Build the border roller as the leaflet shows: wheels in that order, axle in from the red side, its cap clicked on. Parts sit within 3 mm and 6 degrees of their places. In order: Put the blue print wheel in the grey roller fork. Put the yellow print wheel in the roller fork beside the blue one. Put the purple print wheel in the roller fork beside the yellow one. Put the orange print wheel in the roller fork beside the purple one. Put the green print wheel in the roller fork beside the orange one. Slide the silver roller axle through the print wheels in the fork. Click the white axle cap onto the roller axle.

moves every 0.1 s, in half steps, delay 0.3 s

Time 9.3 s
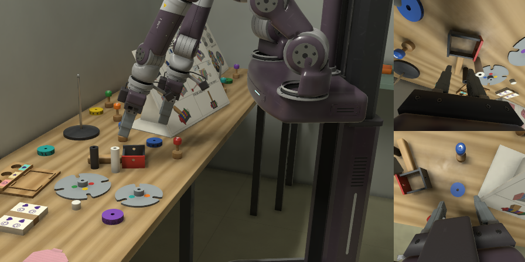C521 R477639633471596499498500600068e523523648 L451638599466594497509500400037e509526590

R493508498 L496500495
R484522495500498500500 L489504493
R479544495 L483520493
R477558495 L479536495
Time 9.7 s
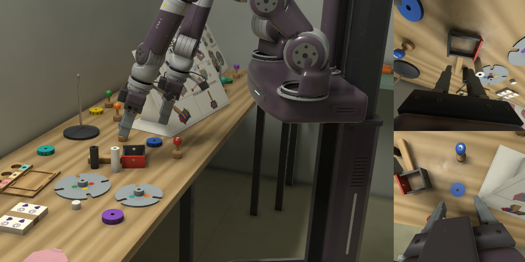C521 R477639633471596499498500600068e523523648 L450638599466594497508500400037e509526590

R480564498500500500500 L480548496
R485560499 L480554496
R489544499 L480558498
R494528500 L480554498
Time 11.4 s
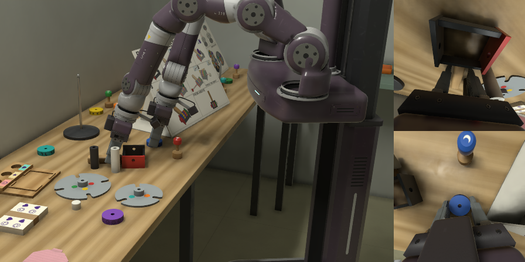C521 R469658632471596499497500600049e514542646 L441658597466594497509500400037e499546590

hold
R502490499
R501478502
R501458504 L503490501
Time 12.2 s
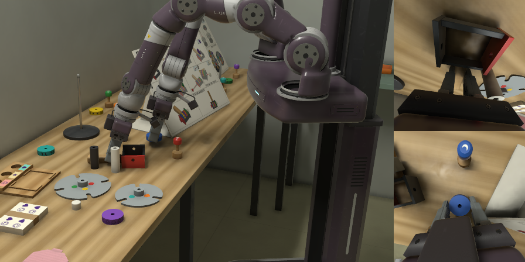C521 R469650633471596499497500600049e515534647 L441656597466594497508500400023e499544590

R497398528 L536486545500526500500
R497396528 L545496556500534500500
R497400528 L548502560500534500500
R498406526 L544504548500530500500
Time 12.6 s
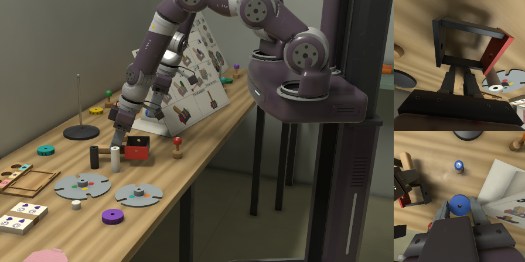C521 R468630638471596499497500600049e517515651 L445651603466594501496500400023e502538592

R501418521 L533502533502522499500
R501438515 L521502518502512499500
R499458509 L511502509
R499480504
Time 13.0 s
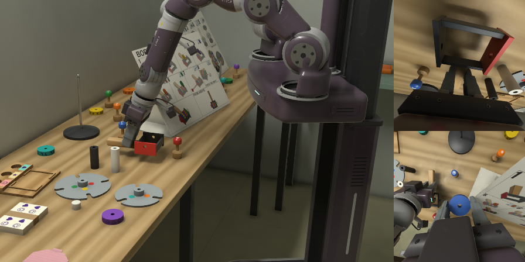C521 R468612643471596499497500600049e523504655 L453652613466594508476499403023e505537596

R501492502
R500498500501500502500
R502498499
hold
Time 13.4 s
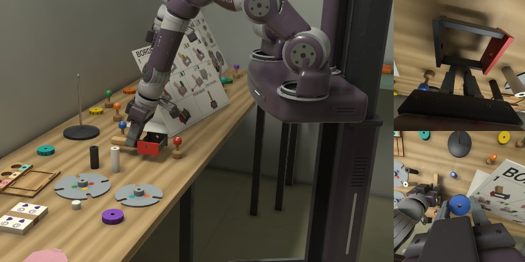C521 R468605645472596499497500600049e529500658 L454652615467594509473500404023e505537597

hold
L502506499
L503514501
L504522501
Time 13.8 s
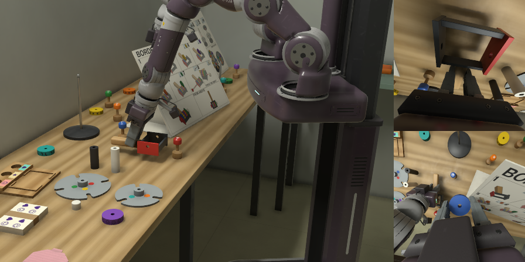C521 R468605645471596499497500600049e530499658 L454652615467594509473500404023e505537597

L502524499
L502518499
L502508499
hold
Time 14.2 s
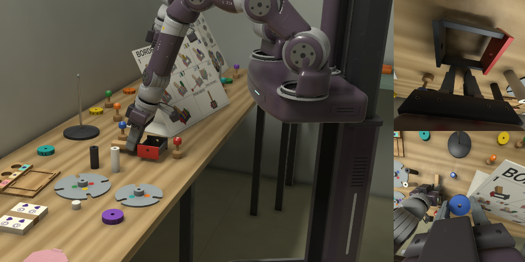C521 R468605645471596499497500600049e530499658 L454657615467594509473500404023e505541598

L502498499500500500523
hold
hold
L504500499
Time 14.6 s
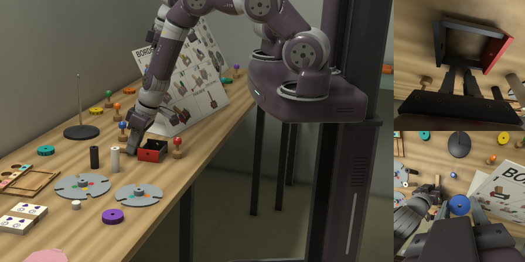C521 R468605645471596499497500600049e530499658 L454658615467594509473500404023e505543598

hold
hold
L502496499
L504488499
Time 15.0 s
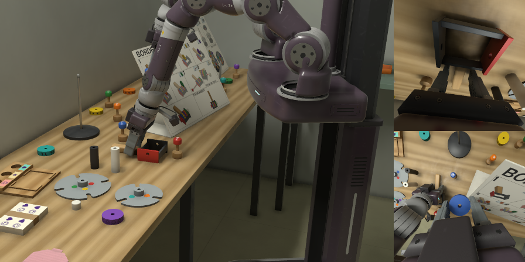C521 R468605645471596499497500600049e530499658 L455658615467594509473500404046e505543598

L508478497
L514462497500494500500
L516448497502488499504
L513442495503478497500
L507442496504470494500
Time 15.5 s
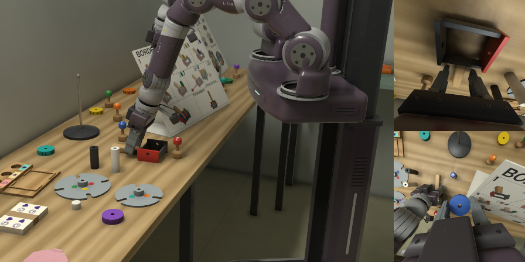C521 R468605645471596499497500600049e530499658 L455655614467594509473500404046e507539597

L505444496508466493500
L506446498510464492505
L506446500512464492500
L505448502514466491503
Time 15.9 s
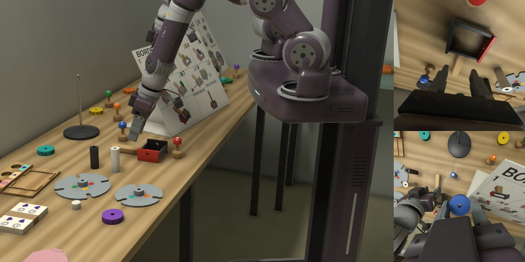C521 R468605645471596499497500600049e530500658 L457643614468595506491504400050e510528597

L504448501516466490500
L503450501518466492503
L503450501520468491500
L503450503522470490500
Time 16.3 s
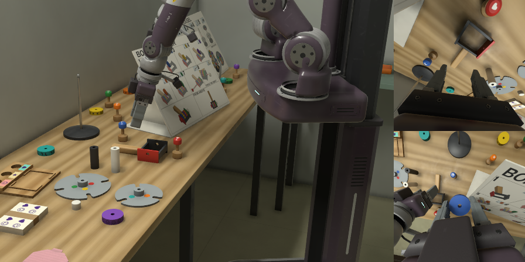C521 R468605645471596499497500600049e530499658 L458633614471596507514512402058e513521595

R502502495497500497500 L503452503522472490500
R502506489495498491500 L503454503522472490504
R501514478489496487500 L503454503524472490500
R502520470481494481500 L501454504526472489500
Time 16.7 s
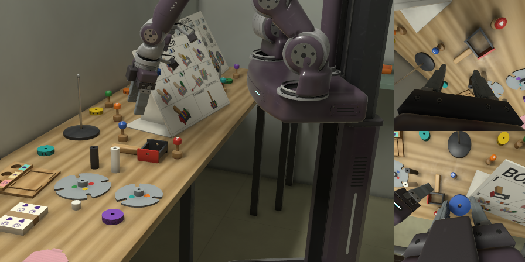C521 R468605645471596499497500600049e530500658 L458623614475596515538524410061e516515591

R502524463475492481500 L503460501524474490500
R501524460470492481500 L504464499524474490504
R501522460467494484500 L510472492523474488500
R500520462464496489500 L514480485525476487500
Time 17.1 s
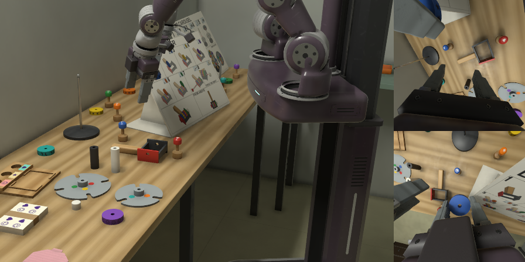C521 R468608641480598491495508600049e525502658 L458613615478594527557534425065e520511587

R498518463464498493500 L516490480525476485500
R498518463463500496500 L517496475522474484500
R498516463463500502500 L517502477522474484500
R496516465464502506500e468530511 L516506480522474484500
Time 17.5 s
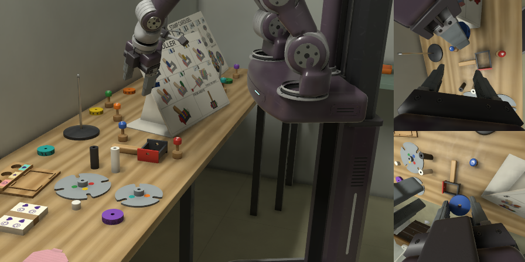C521 R468614631494594466493534594049e514509660 L460607613480589541574541447069e522508580

R495516466465504510500e469530509 L515512482522476484500
R494518464467506514500e472534505 L512518485521474482500e477514476
R492520465470508519500e478536499 L511522488524474483500e475518477
R491520467476510523500e483534493 L511524488524474483500e475520477
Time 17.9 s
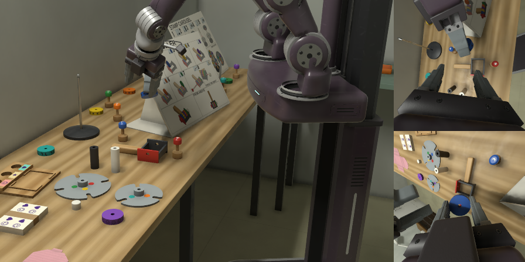C521 R466618623493582443492557582049e508515662 L463608608482584551587538469069e521509575

R493520468482510527500e489534487 L511524488522474484500e477524476
R492518471489510529500e492530482 L509520489521476487500e480524477
R495514480496508525500 L508516491518480490500e483520481
R498510488498504518500 L506510494514486491500e487516486
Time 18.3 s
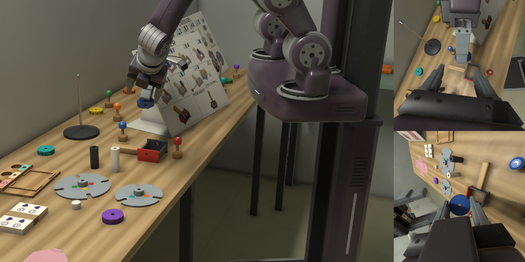C521 R464622616478567429487571570049e504522661 L465613605481577561595529493069e516513571

R500504494499502509500 L503506497e491510492
R501502497499502504500 L502502499501498497500e497504497
L503498501500498500500e500500500
R504498501500500500500 Le499502498
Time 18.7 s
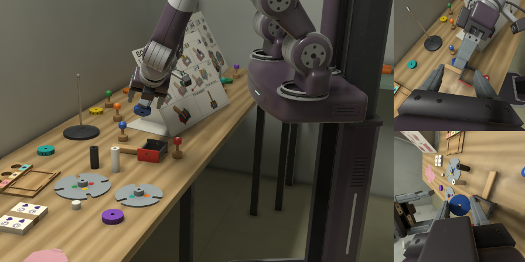C521 R462625612465559427479571568049e503526658 L466616603479571568597521508069e514516567

hold
R502498499
hold
hold
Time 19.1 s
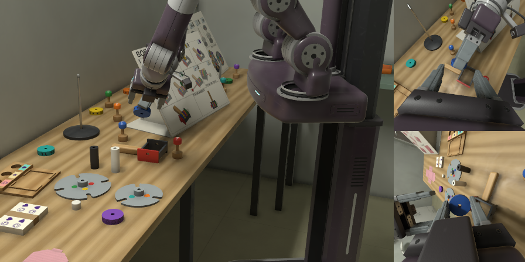C521 R462625612464559427479570568049e504526658 L466617603478571568597521509069e514516567

L501504508502500499500
L498512518504502501500
L495520529
L494524538505502502500
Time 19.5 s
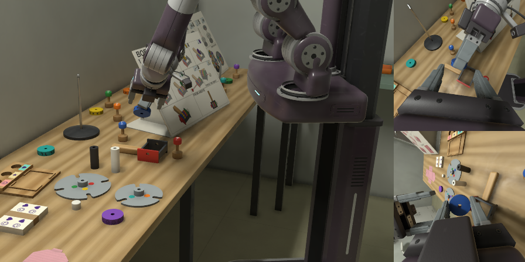C521 R462625611464559427479570568049e504526658 L466617603478570568597521509069e513516568

L492526539
L494526532
L496516520
L499508511
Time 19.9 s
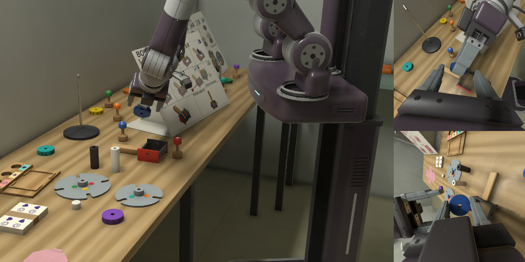C521 R462625611464559428479570568049e504526658 L465620609479568570597521508069e510520570

L499502504
hold
hold
L503498501502500499476
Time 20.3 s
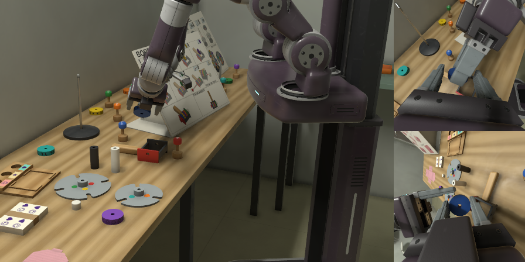C521 R462625611464559427479571568049e504526658 L463625614479568570597522508069e507524573

hold
L502498499500500500500
hold
R503498501500500500519
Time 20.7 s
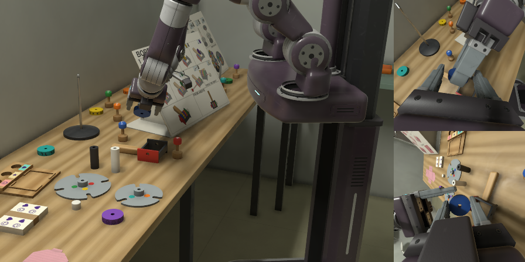C521 R462625611464559427479571568049e504526658 L463625614479567571597521508049e507524573

hold
hold
hold
hold
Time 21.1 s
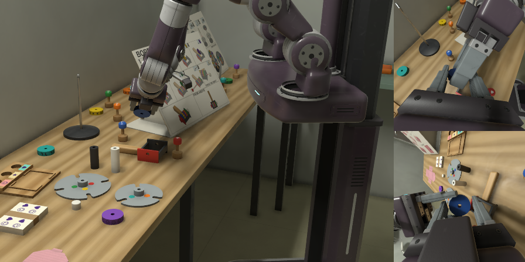C521 R462625611464559427479571568068e504526658 L463625614479567571597521508049e507524573

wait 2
R502494506 L503502497
R503486514 L502506493
R499470528502502499500 L502508489496502499500
R493456541504504499500 L506510485491502499500
R483440550508508497500 L513506489482506498500
R473430558509512497500 L516504492475508496500
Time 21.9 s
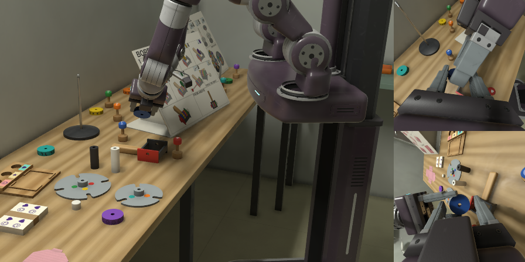C521 R462624613464559427479571568068e504525659 L463626613479567571597521508049e507525572

R465420563513516495500 L518502496469510496500
R461418564514518493500 L518504496466510495500
R457416566514518493500 L515510495464512493500
R457418566515518495500 L510516492464512493500
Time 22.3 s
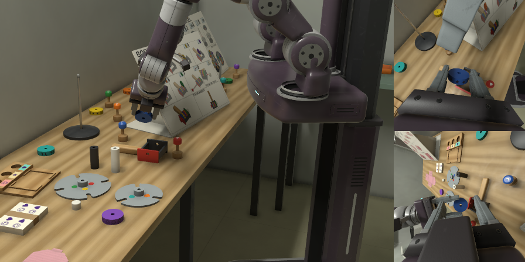C521 R458611625461564434485567573068e514511666 L465628611484577561598520501049e509521575

R457418566515518495500 L506522494465512495500
R457420566515518495500 L506524492465510495500
R455432571515518495500 L508524491465510495500
R451448578515520495500 L506522492465512495500
